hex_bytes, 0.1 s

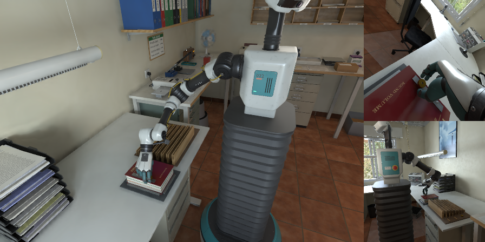R -194 769 740, -1 100 1, -11 1 -99, 31, tips 15 23 125, 24 70 125, 6 70 125, -10 40 66, -22 39 60. Base. Camera 864, -2 51 86, 100 4 0

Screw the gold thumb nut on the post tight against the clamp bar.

8077F77F97F080B676AAB800800800800800800800800800800800800800800800800800800
